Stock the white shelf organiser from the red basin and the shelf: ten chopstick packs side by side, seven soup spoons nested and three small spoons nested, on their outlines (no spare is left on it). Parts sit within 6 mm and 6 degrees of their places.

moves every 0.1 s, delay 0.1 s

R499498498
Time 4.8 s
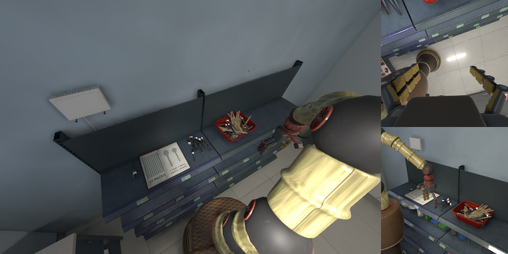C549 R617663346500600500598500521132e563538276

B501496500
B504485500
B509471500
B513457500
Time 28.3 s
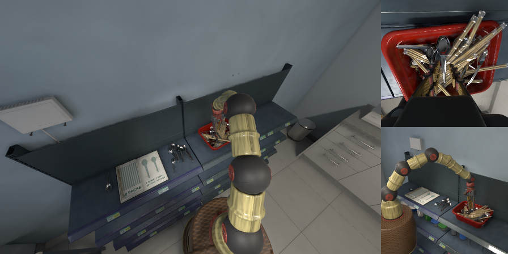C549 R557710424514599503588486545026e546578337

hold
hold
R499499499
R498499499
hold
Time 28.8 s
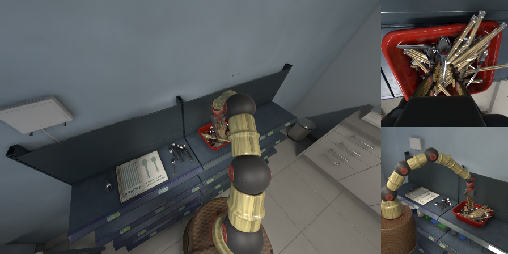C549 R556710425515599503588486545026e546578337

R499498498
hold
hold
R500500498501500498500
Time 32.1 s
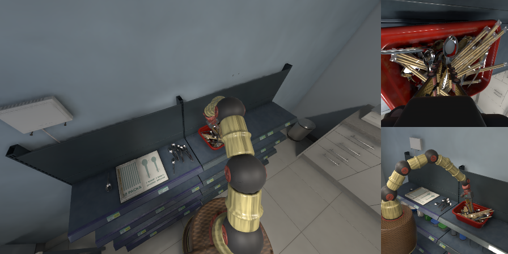C549 R557718425535593510583465543021e539584339

hold
hold
R498494498500500501500
R496487496
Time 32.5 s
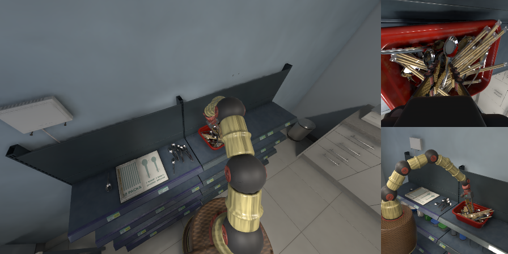C549 R557718425534593510583465543024e539583339

R493478496
R490472495
R490472496
R493478496
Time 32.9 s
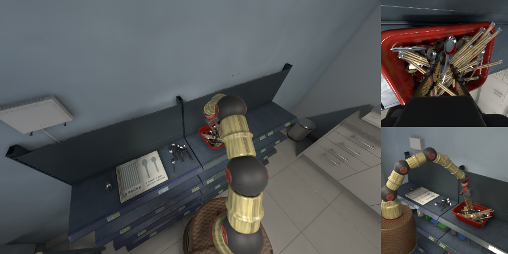C549 R553710423534594510583465543026e537577334

R497487497
R499494499
hold
hold
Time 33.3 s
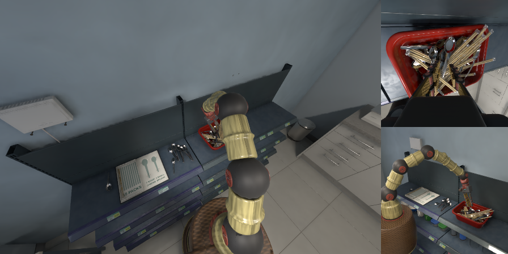C549 R552705423534594510583465543026e537575334

hold
hold
R501498498
R502498498
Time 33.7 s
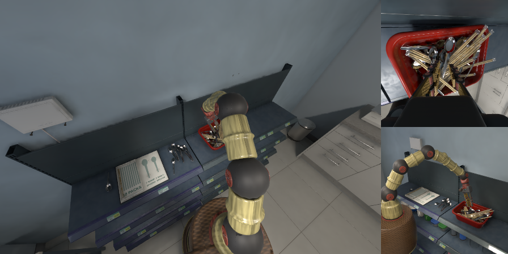C549 R552705423534594510583465543026e537575333

hold
hold
hold
R500490498
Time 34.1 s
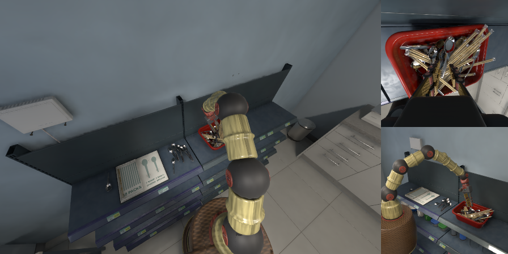C549 R552705423534594510583465543026e537575333

R502482500500500501540
R513481506499500506540
R528488512497499511540
R542495519496499515540
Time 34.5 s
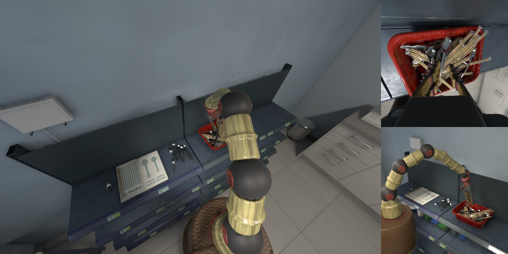C549 R558699426527596508585473544026e543573333

R548499523495499516540
R545501521495499515540
R536500516497499512540
R525498510498499509540
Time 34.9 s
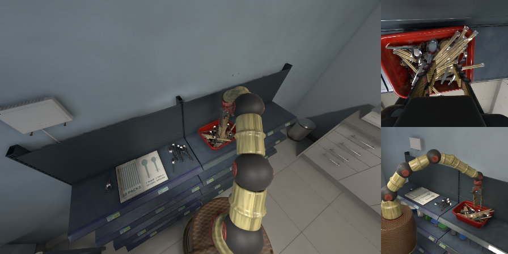C549 R574700434505600501588495546056e557581339

R515497505499500506540
R507497502500500503540
R501498500501500500536
hold
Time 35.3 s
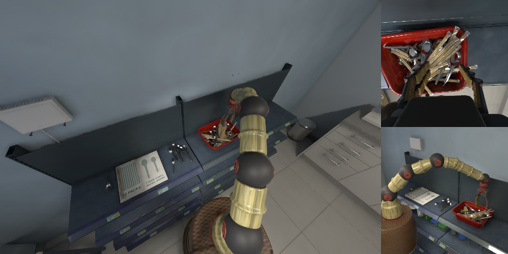C549 R578700436499600500588500547092e562585342

hold
R500499498500500500500
hold
R500498498
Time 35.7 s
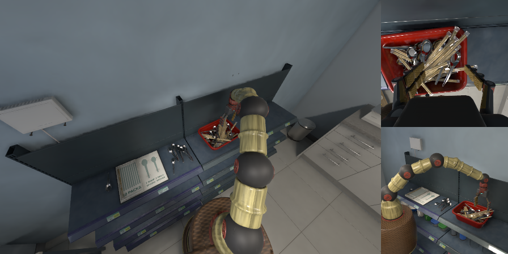C549 R579700436500600500588500547110e562585342

hold
hold
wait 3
R498498499
hold
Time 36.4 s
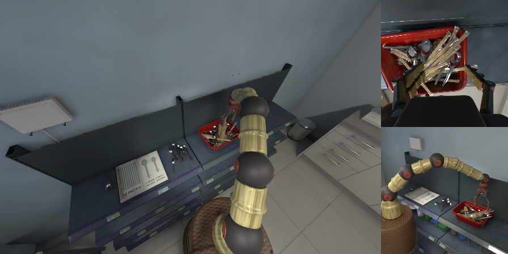C549 R579700436500600501588500547110e562585342

hold
hold
R504501494499504504460
R511504488497508509460
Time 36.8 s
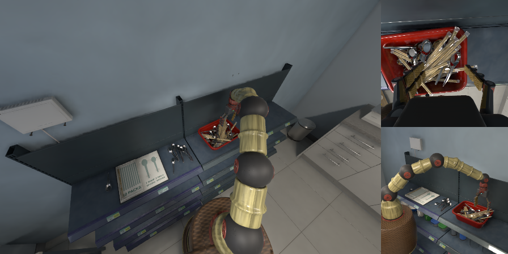C549 R578700436499600500589500546110e563585342

R520507483496512514460
R523508481495515516500
R524509479494516518460
R522508480495515517460
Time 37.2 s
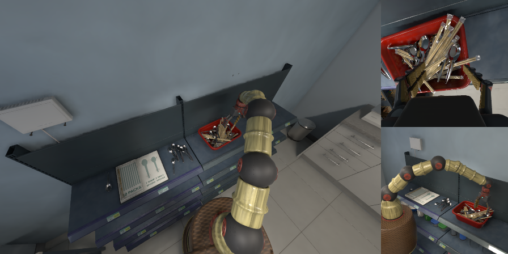C549 R587703430479598496594521528097e575590342

R518506484496513514460
R512503488497509510460
R505501492498505505460
R500500496499501501460
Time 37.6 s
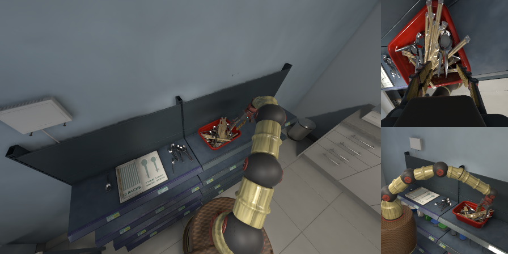C549 R593706425461592495591540511061e583595341

R498498499500500500468
hold
R500498498
hold
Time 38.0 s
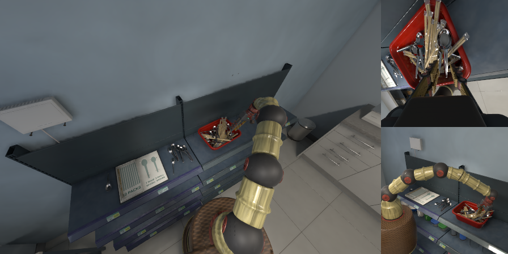C549 R593707425460592495591540511025e584595341

hold
hold
R497505500
R495513500
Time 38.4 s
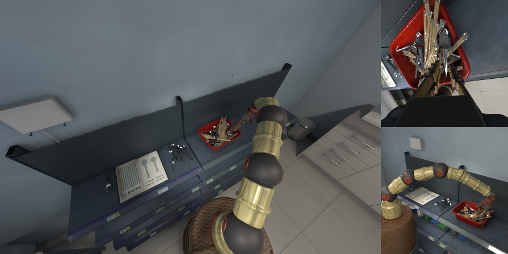C549 R593707425460592495591540511025e584596341

R493517499
R493515499501500500500
R494511498
R495507498
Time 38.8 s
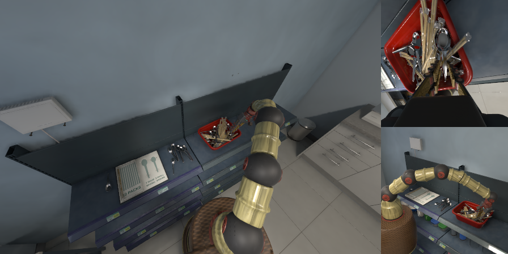C549 R591714425460592495591540511025e583599342

R497502498
R498500498
hold
R499498498500500499484
hold
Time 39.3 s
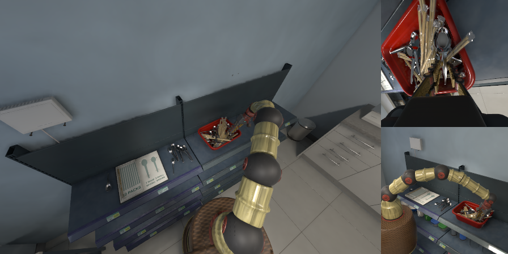C549 R590716425460592496591540511025e583599343

hold
hold
hold
hold
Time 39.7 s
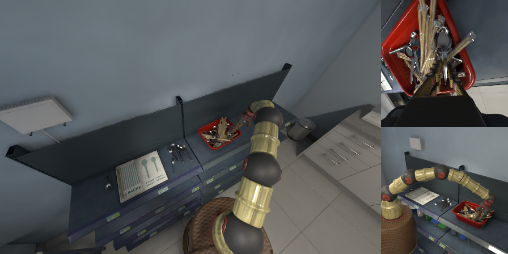C549 R590716425461592496591540511015e583599343

hold
R500498499500500500500
hold
hold
